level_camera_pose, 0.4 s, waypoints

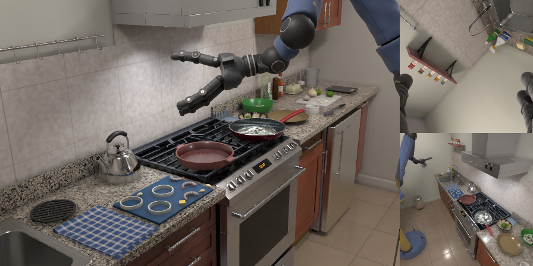R -58 259 1203, -98 19 0, 12 64 -76, 152, tips 0 -92 177, 15 90 178, -15 90 178. Base. Camera 1780, -1 32 95, 100 3 0
R485565551402519500512564424152t500500500i500500500m500500500 B500500500

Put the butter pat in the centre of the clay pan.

R475571554402518490517541410152
